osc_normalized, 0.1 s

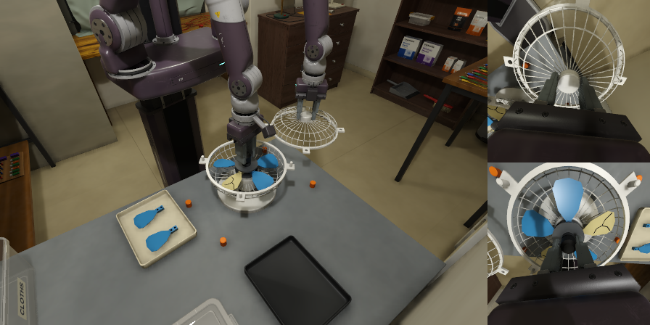R 391 -76 149, -1 0 -100, 6 -100 0, 28. L 393 222 146, -1 0 -100, 79 61 -1, 41. Base. Camera 783 -473 632, -52 52 -68, 71 70 -2

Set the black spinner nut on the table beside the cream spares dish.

[0.003, -0.012, 0.022, 0.000, 0.001, -0.020, 1.00, 0.000, 0.000, 0.000, 0.000, 0.000, 0.000, 0.34, 0.000, 0.000, 0.000]
